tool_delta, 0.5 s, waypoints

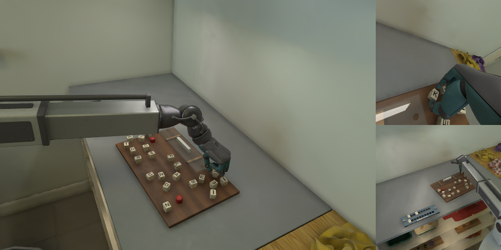R 138 613 673, 0 100 -1, 95 0 -32, 14, tips 15 24 122, 15 71 123, 6 37 87, -9 31 78, -18 32 70. Base. Camera 654, 3 54 84, 100 -6 0

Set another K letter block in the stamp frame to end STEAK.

R500500503500500500493t500505500i500496500m500500499r500500500l500500500
